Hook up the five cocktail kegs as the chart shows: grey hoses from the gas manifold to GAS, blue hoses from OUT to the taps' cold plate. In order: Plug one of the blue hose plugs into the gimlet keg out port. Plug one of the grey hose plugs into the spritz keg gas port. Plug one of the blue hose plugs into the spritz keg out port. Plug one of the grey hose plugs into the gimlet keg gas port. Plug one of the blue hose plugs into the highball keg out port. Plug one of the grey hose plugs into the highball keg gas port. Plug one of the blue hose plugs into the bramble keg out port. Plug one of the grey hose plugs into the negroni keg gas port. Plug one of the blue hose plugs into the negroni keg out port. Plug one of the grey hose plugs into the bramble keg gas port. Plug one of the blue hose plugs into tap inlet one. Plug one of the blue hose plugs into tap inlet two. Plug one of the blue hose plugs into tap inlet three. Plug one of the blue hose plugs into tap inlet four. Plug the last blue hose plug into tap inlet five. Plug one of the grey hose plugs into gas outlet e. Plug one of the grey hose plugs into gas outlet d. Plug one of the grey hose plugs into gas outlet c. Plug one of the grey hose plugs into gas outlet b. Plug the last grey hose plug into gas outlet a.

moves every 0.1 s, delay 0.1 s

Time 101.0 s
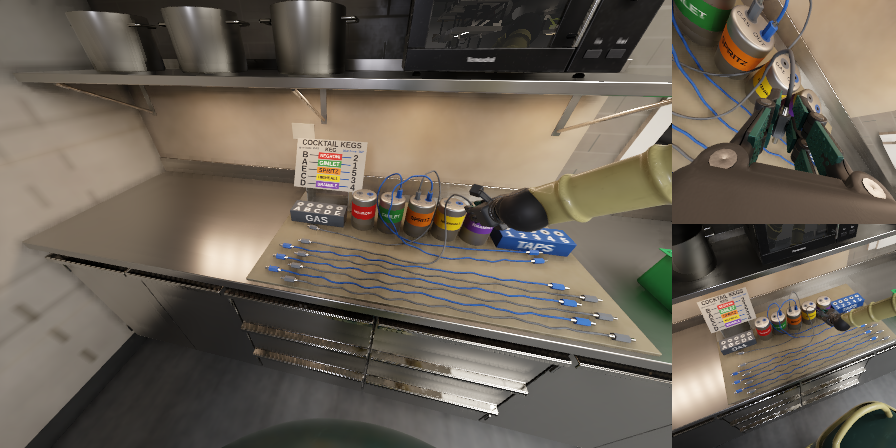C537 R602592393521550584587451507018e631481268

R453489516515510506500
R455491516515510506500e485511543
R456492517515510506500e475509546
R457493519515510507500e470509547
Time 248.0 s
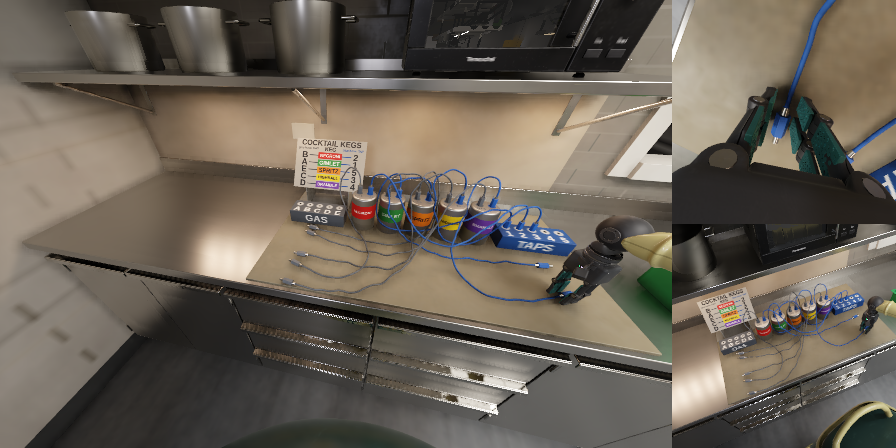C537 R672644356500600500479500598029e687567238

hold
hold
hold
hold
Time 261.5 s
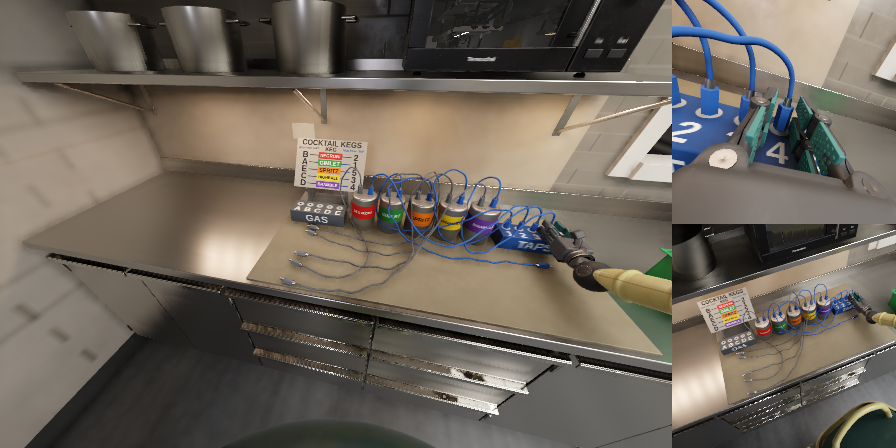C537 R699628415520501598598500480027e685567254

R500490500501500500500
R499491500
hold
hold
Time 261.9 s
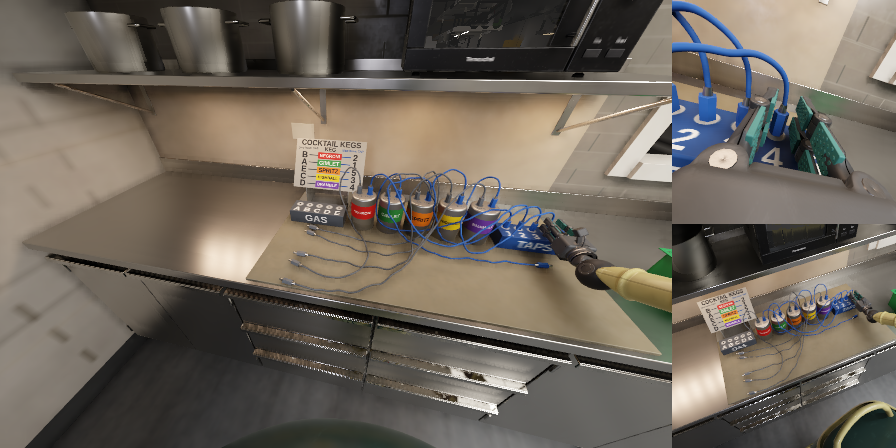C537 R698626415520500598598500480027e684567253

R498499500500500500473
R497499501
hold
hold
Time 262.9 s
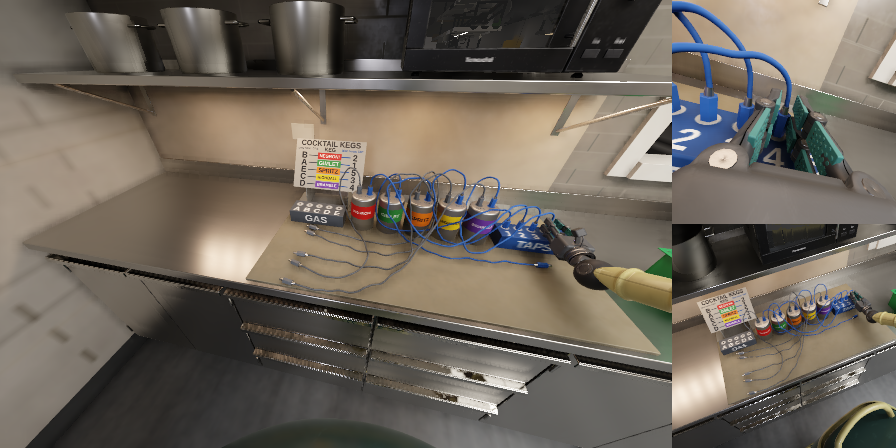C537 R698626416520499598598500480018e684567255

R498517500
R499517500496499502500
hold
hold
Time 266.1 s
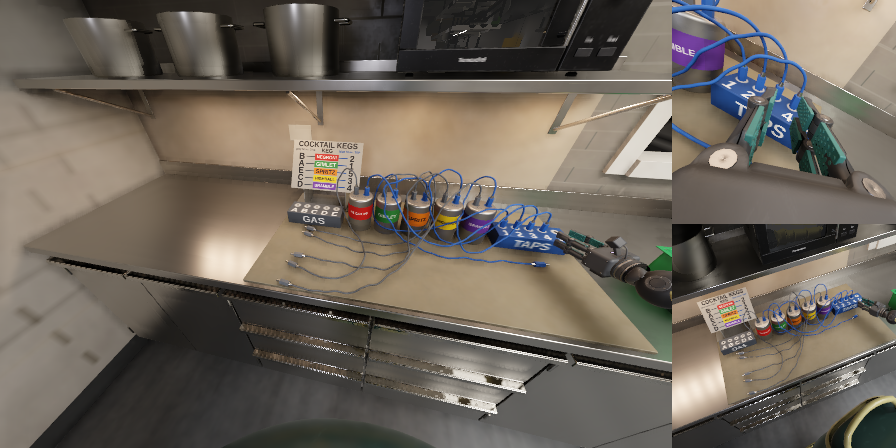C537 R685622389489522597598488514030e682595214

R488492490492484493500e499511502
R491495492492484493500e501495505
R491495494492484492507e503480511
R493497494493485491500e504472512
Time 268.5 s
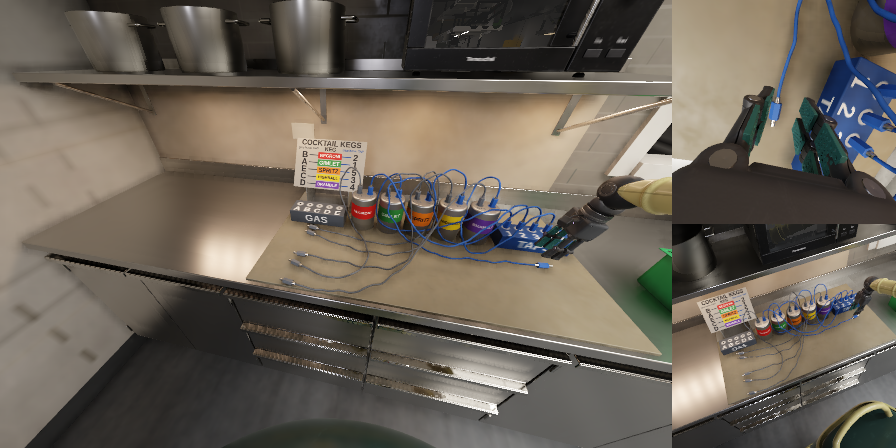C537 R677628388490599510513491599037e668528272

R503516500493498493500e491499521
R500513501495499495500e492500517
R497509501497499497500e493499513
R497503500498500498500e496499507
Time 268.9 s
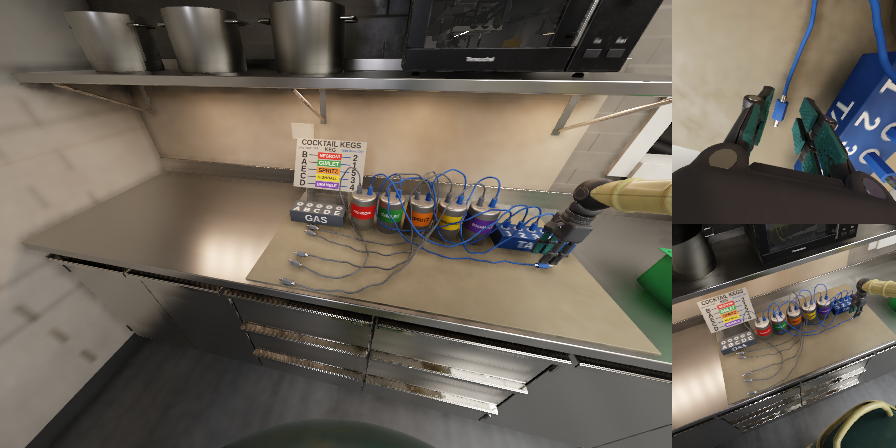C537 R677635388498600501510499599037e663527280

Re499499502
hold
hold
hold
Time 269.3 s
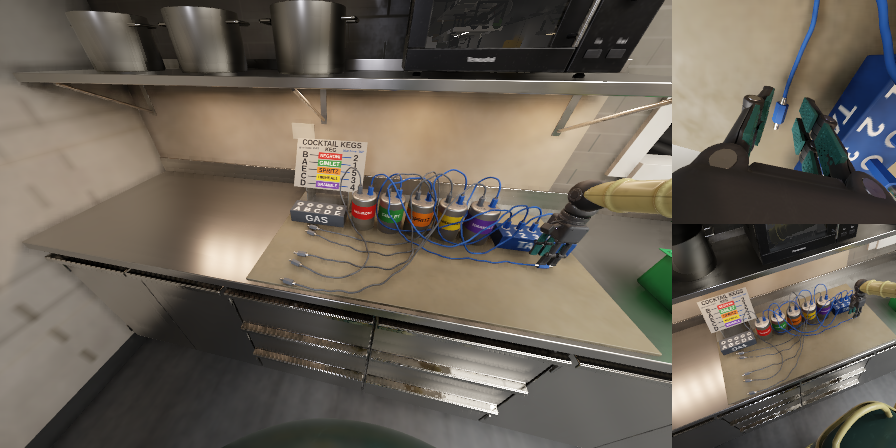C537 R677636388499600500510501599037e663527280

R499499499
R500499499
R501499499
hold
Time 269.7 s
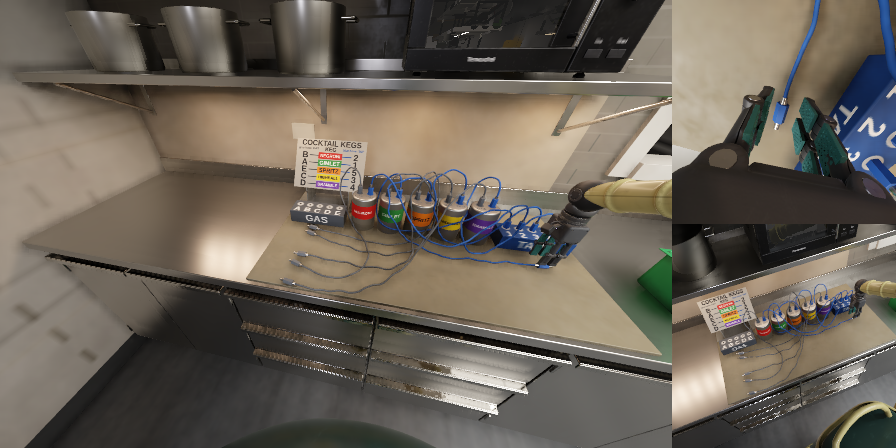C537 R677636388499600500510500599037e664527280

hold
R498506500500499500493
R497513500
R497516500
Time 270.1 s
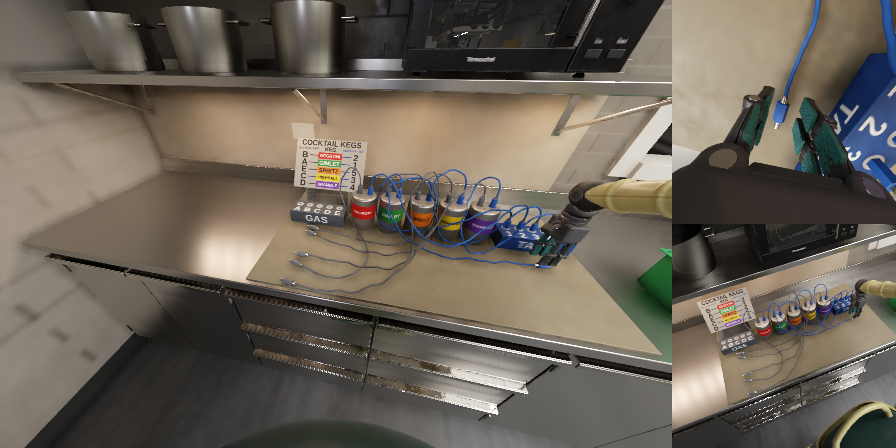C537 R677638388499600499510501600030e664528281

R498514500
R498510500
R498507500
hold
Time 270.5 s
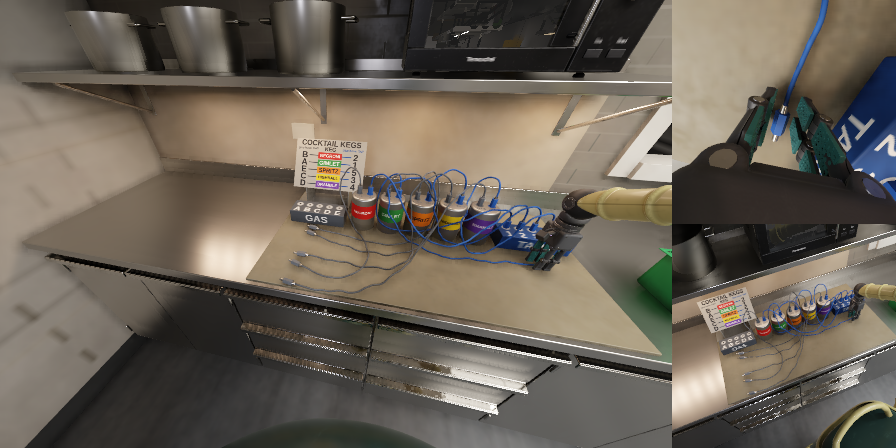C537 R677643388499600499509501600030e663530283

hold
R500499500501500500471
hold
R499499499
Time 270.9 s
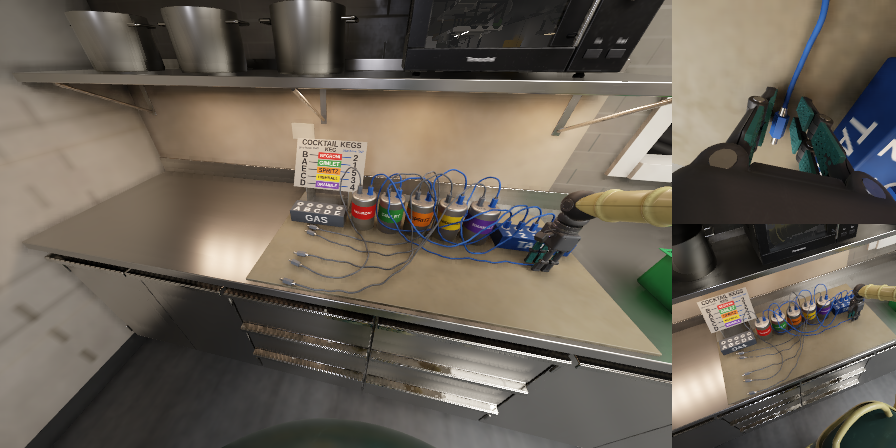C537 R677644388499600500509500600022e664530282

hold
hold
hold
hold
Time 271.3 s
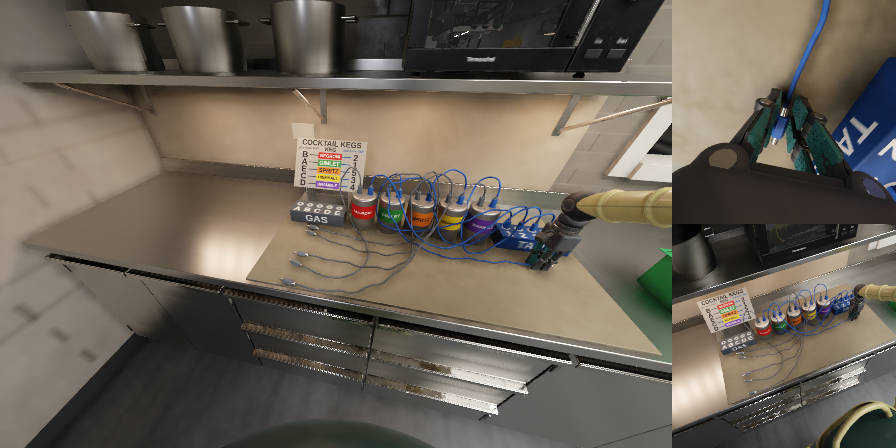C537 R677644388499600500509500600018e664530282

hold
R500500500
hold
R500499499
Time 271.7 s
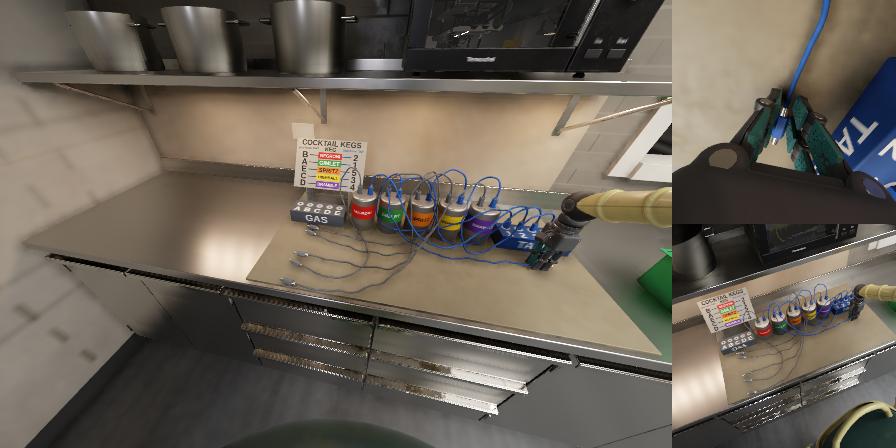C537 R677644388499600500509500600018e664530282

hold
hold
hold
hold
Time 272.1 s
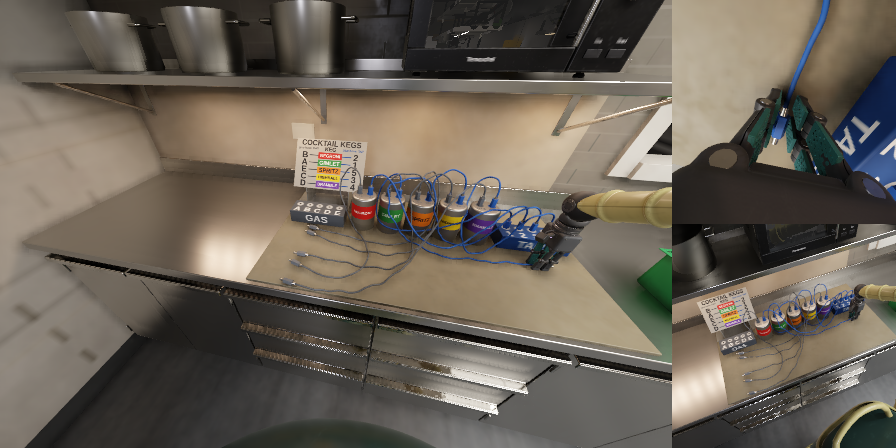C537 R677644387499600500509500600018e664530282

R499488500502503500500e503497491
R500476500506506500500e505491481
R501469500510510500500e507488473
R502470500512513501500
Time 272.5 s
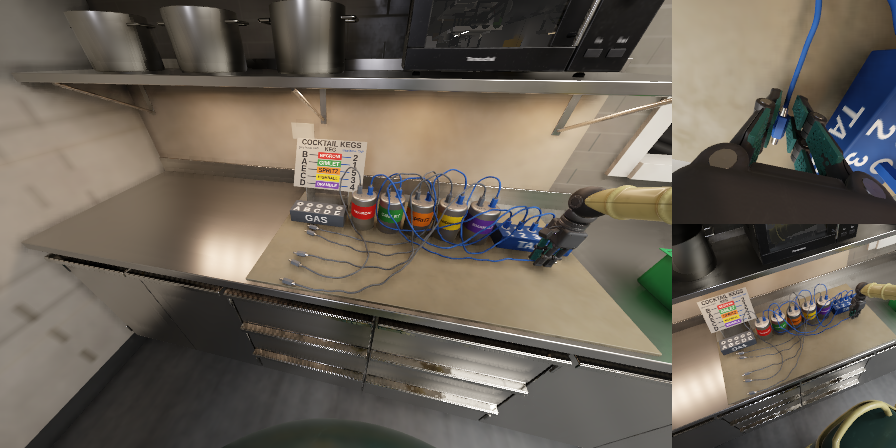C537 R677636388500600508518492598018e666527275

R503474500512514502500
R505479500512514502500
R505482500513514502500
R506484499514514502500
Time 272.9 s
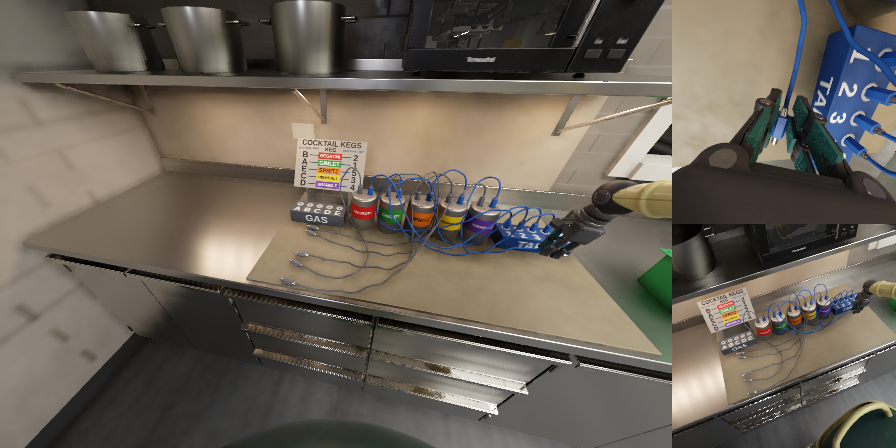C537 R679627388500596527538475589018e668522263

R506485499514514503500e507498472
R506487499513514503500e506499475
R506489500513513504500e503497478
R507490500514513504500e501494480
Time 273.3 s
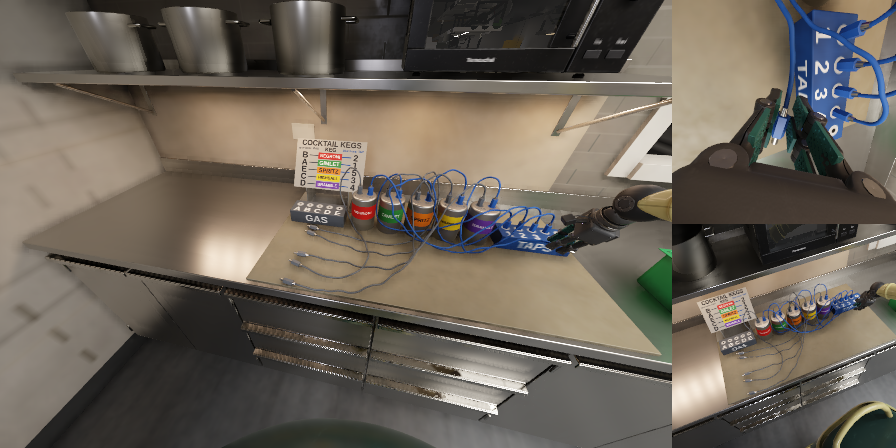C537 R682621388503589545557461573018e671521252

R507490499514513504500e499492483
R507490499514512504500e497490485
R508492499515512505500
R508493499515511506500e489480497
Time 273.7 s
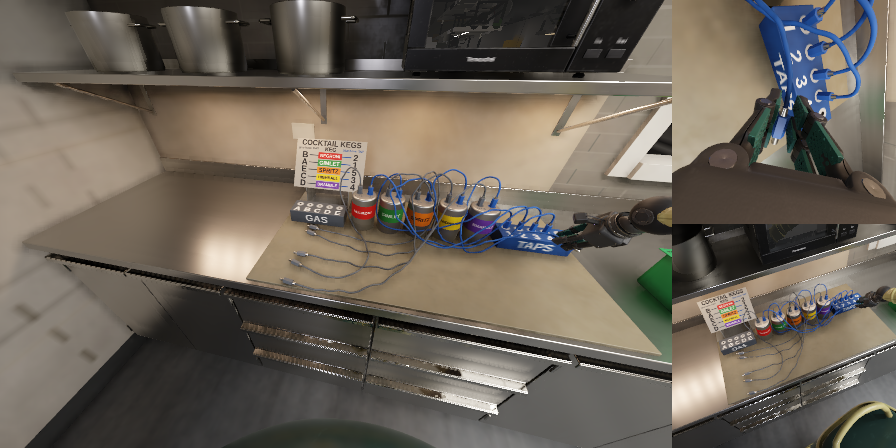C537 R686617387507578562572452551018e670517246

R508494499515510506500e483473506
R509493500515510506500e482474509
R509493499516510507500e489485505
R510493499516509508500
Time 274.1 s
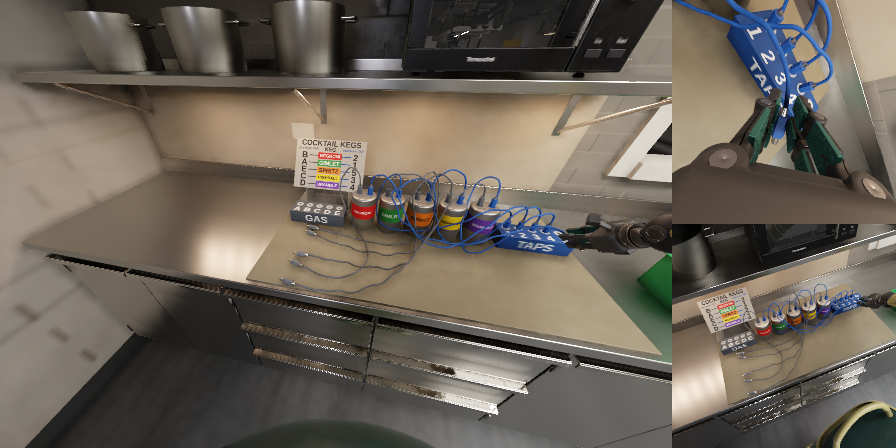C537 R691615387511563577582451528018e664508247

R511494499516508508500
R511496500516508509500
R510496501516507509500
R510495501515506510500
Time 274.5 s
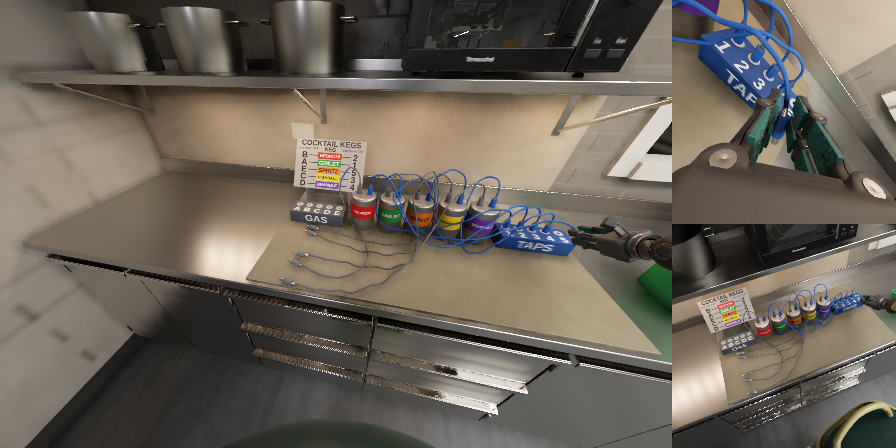C537 R695613387513545588591459508018e668514243

R510494502516506510500
R511495504516506510500e519534484
R511498507516505511500e520541486
R510498510516505511500e521547487
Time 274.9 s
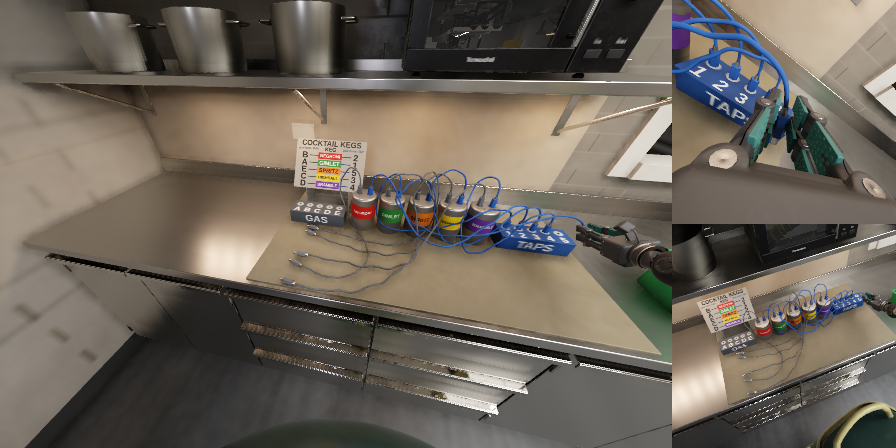C537 R700612389515526595596474492018e677529236

R511498514516505511500e518547495
R511500519515504510500e515547504
R509503522512503508500e513547505
R507504520508502506500e509537508
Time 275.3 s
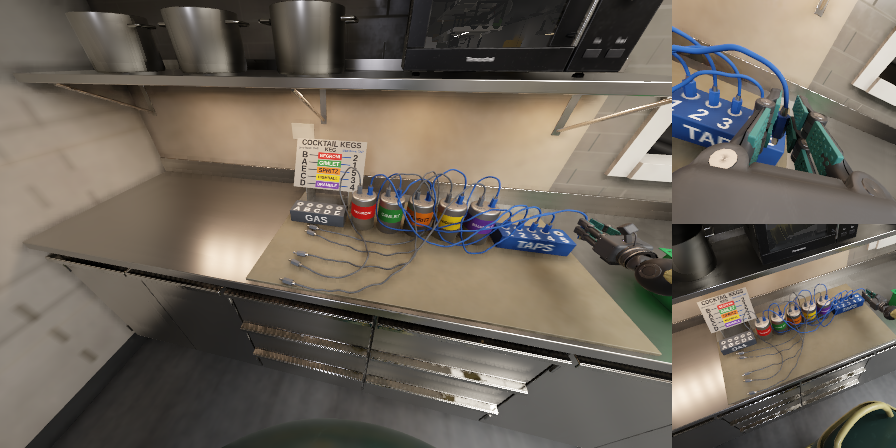C537 R705612397518509598598491483018e683548236

R505503518506501504500e505525513
R503503518506501503500
R502506521505501503500
R500509524503501502500
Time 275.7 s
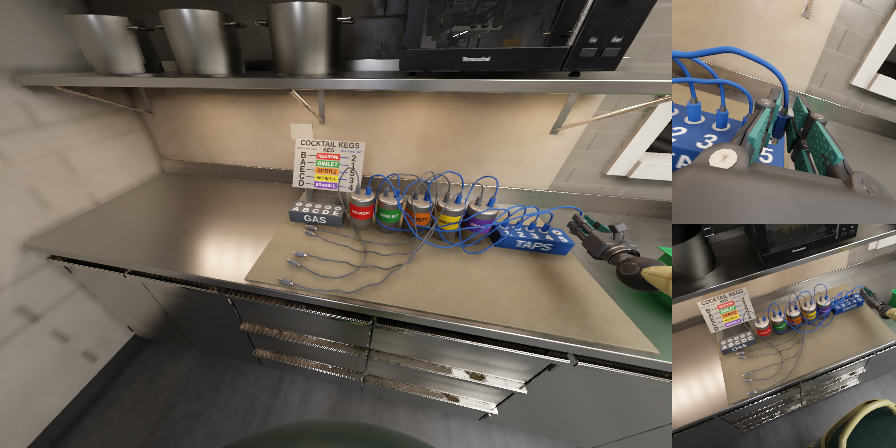C537 R706615406519501598598499481018e681555245

R498509523502500501500e496505531
R496507517e499513520
R496504509e501514509
R497501502e502511501
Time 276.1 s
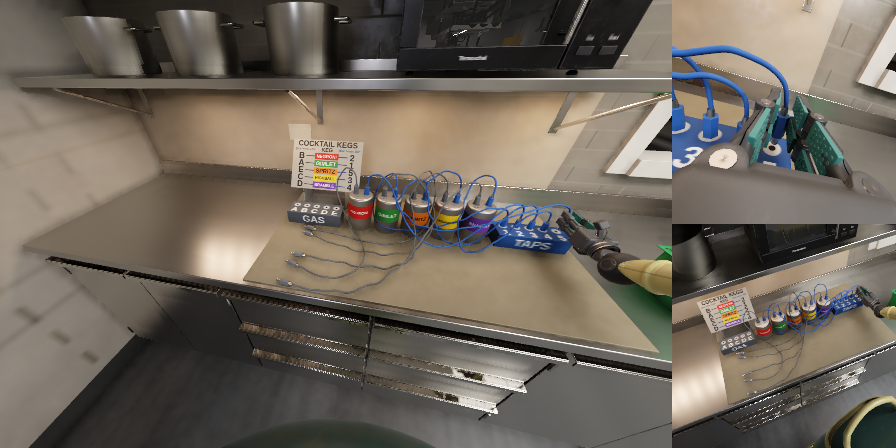C537 R705619413519499598598500481018e678557254

Re501506501
hold
hold
hold
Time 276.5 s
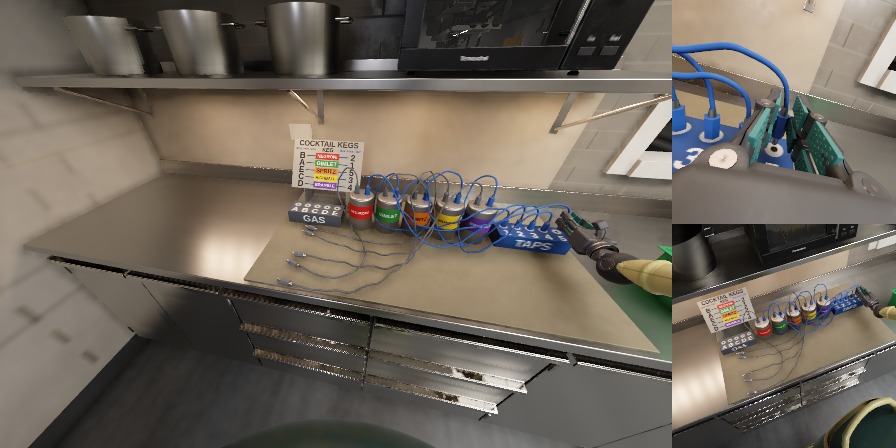C537 R705619413519500598598500481018e679557253

R500500499500501500500
hold
R502503499
R504505500e502510498
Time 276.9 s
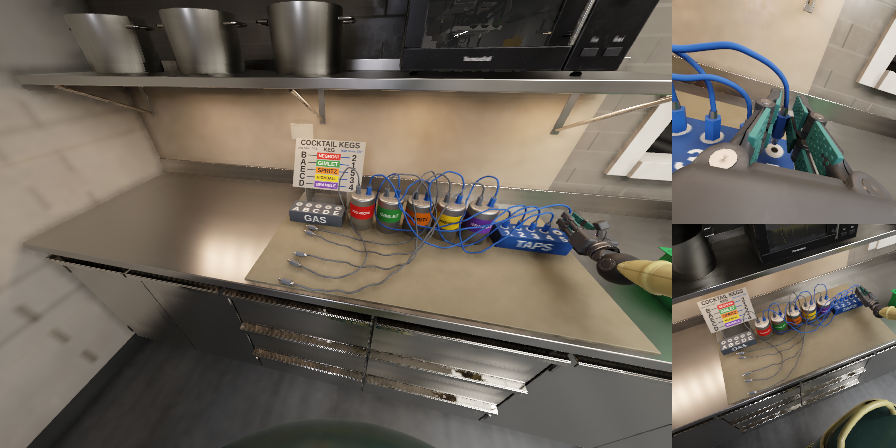C537 R707619413520500598598500480018e681557254

R504506500e503514498
R503506499e503513497
R502506499
R501505500
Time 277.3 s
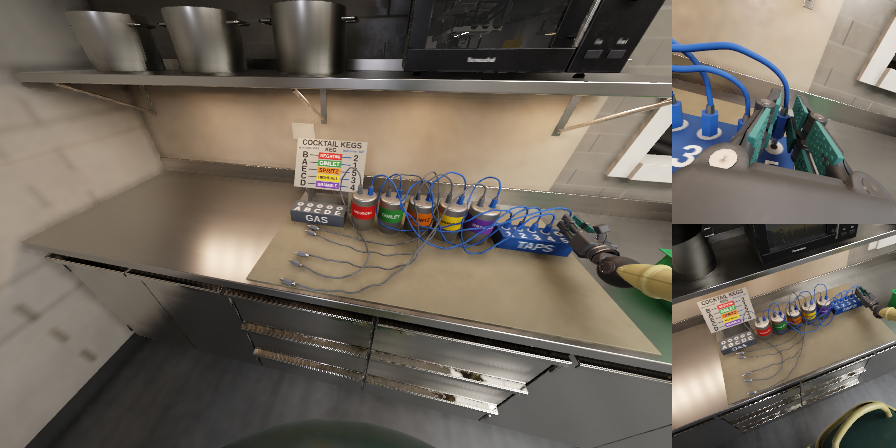C537 R710621413520500598598500480018e684562253

R500502500
R499501499
R498501500
R498502500
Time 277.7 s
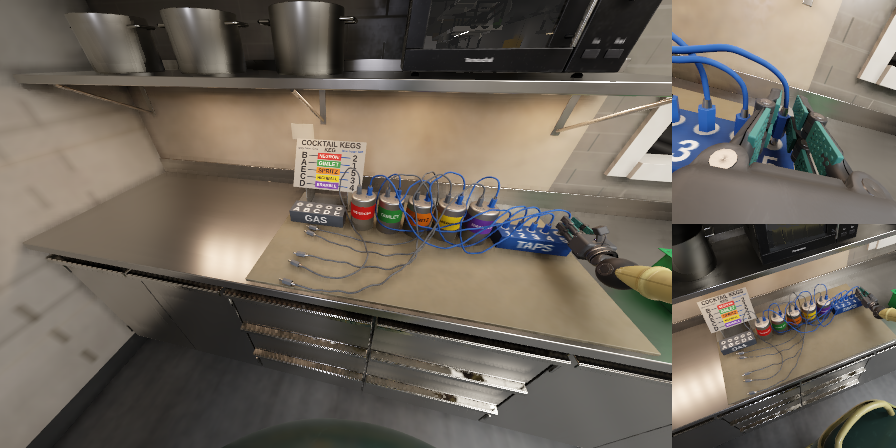C537 R709623413520499598598500480018e683562254

R499504499
R499506499
R499506500
hold
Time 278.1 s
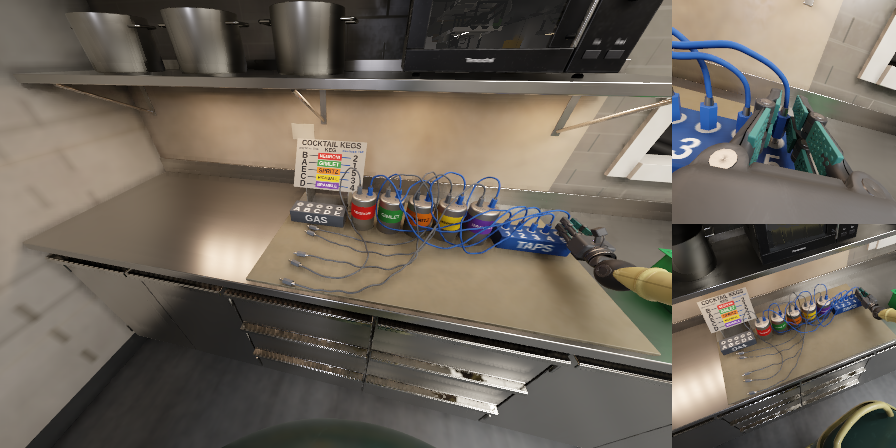C537 R710624413520499598598499480018e684563254

hold
R500509500
R500514500498500501500
R500516501
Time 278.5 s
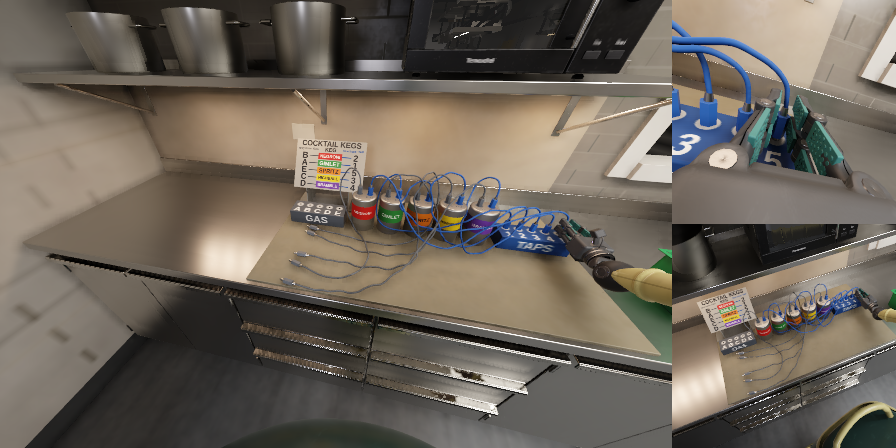C537 R710625413520499598598500480018e684563256

R500519501497500501500
R500518501
hold
hold
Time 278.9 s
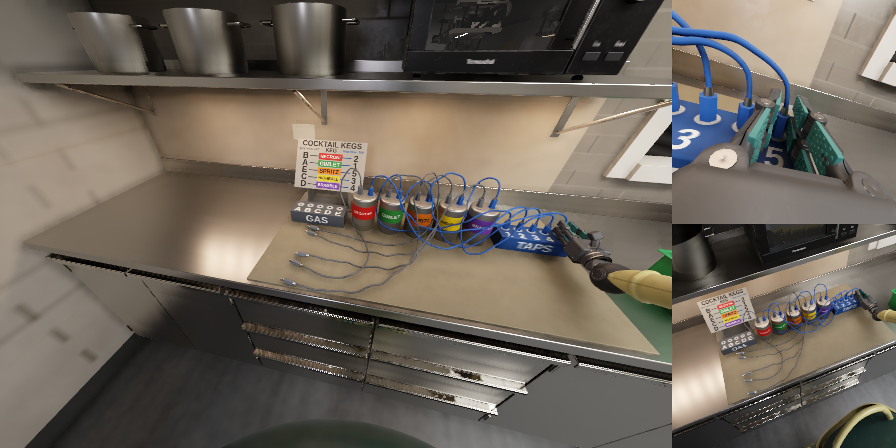C537 R710627414520498598598500480018e684563258

R500508500497500501500
R500501500499500501500
R500499500
R499497500
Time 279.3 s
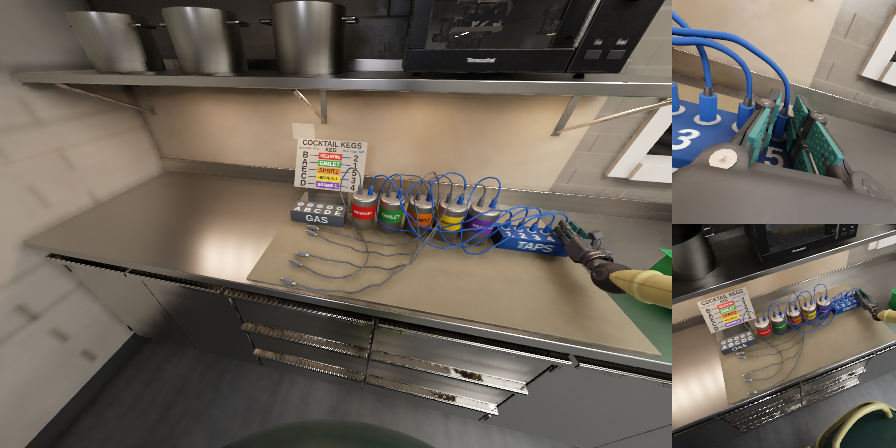C537 R710626413520499598598500480018e684563255

R500497499
hold
hold
R499497499500500499511
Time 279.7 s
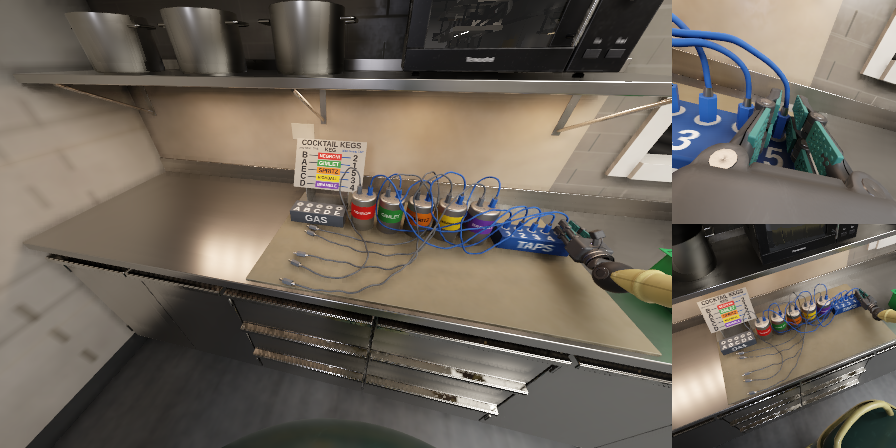C537 R709626413520500598598501480018e683563255

hold
hold
hold
R496499495
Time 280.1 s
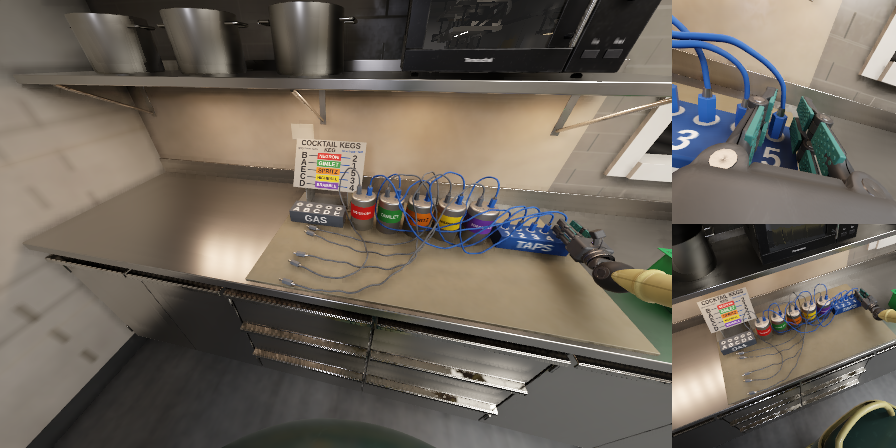C537 R709626413519499598598500481029e683563255

R493498483
R491495469501501502500
R488491458503503504500
R485488456505504506500
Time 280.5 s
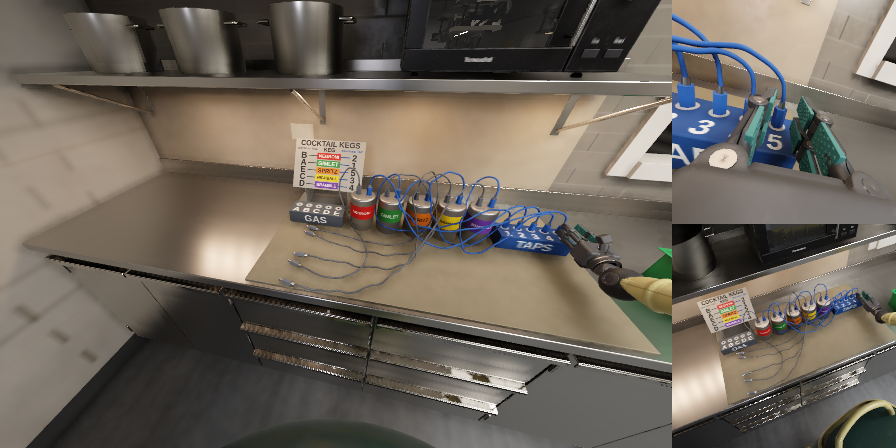C537 R706624401522499598597503478029e686569238

R481482460507506508500
R478478465508507511500
R474475469509507513500
R471472473510506514500
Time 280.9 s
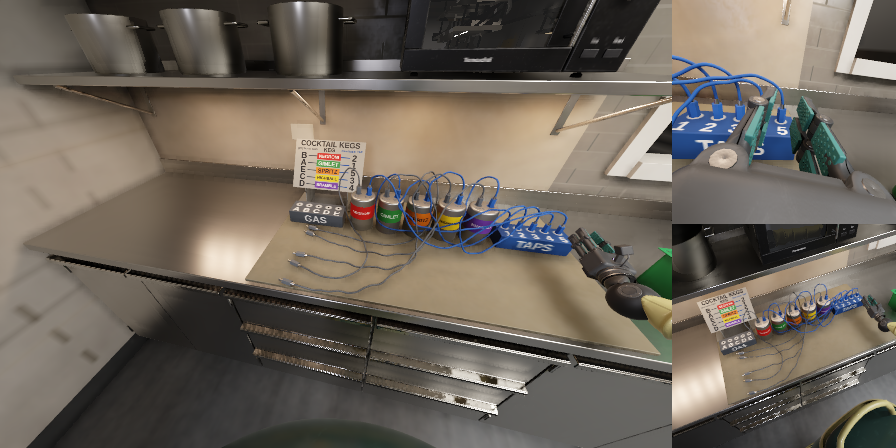C537 R696617386533493594593522470029e685589215

R468472477509505515500
R463473481507504516500
R457475485505502517500
R453478489504500518500
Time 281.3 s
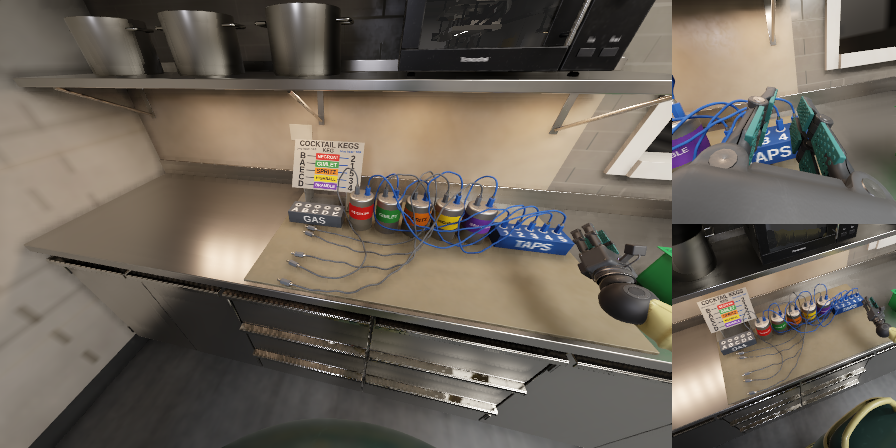C537 R680606377540493591582546467029e682598208

R450481494501497518500
R447484498498496518516
R446488500496495518500
R446492502494494517500
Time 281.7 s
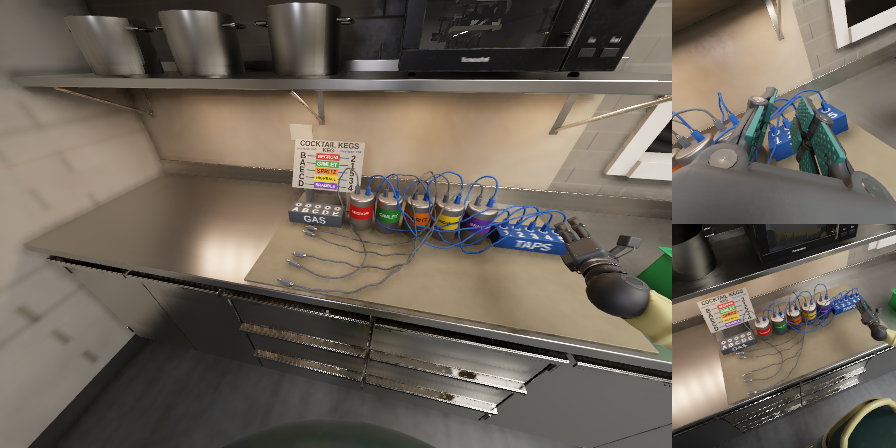C537 R660599375536506593568566470043e684595210

R447495505492494516500
R447497506491494516500
R449500507490494515500
R450501507489494514500
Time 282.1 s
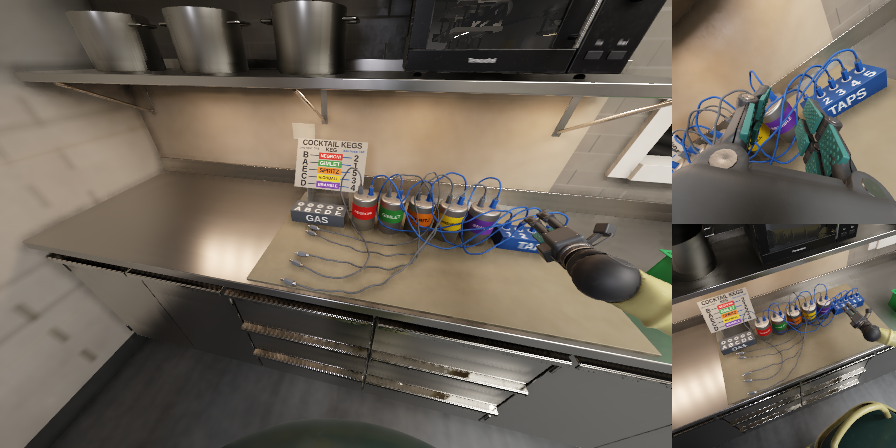C537 R639597376525525594554577466045e689581220

R446500509488494513500e499455537
R442499510487494513500e495451541
R442501511486495512500
R443500512486496511500
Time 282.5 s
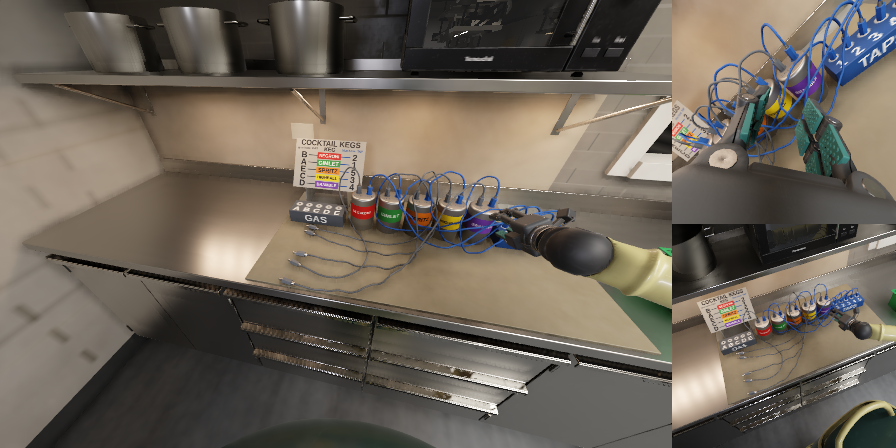C537 R615597380511545589542579455045e685559238

R444502512486496510500
R447503513486496510500
R448504513486497510500
R447504515486499509500
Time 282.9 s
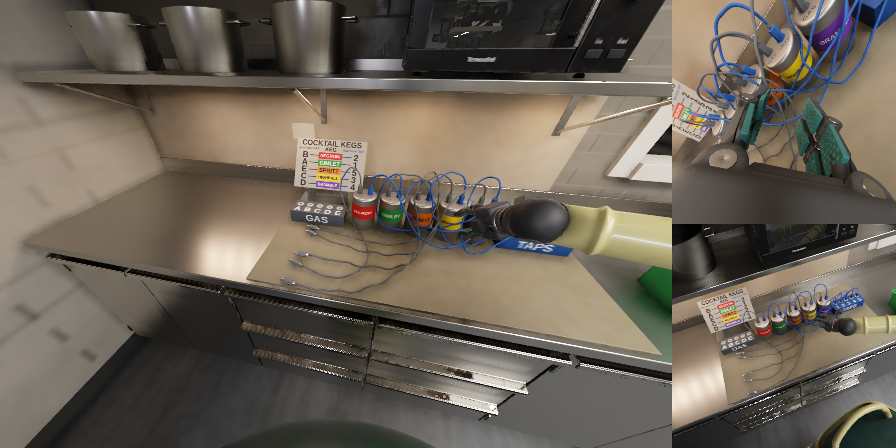C537 R592598385499563578533573441045e676538258

R445504515486499507500
R446504516486500507500
R448504517487501507500
R450505517487502506500
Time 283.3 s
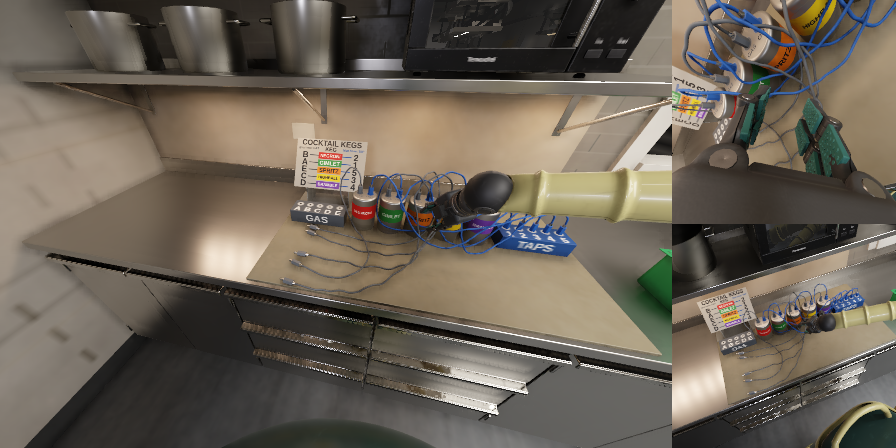C537 R569600392493577563526563427045e661522280

R449505519487502505500
R448505520487503505500
R449505521488504504500
R451505521488505503500e457497546
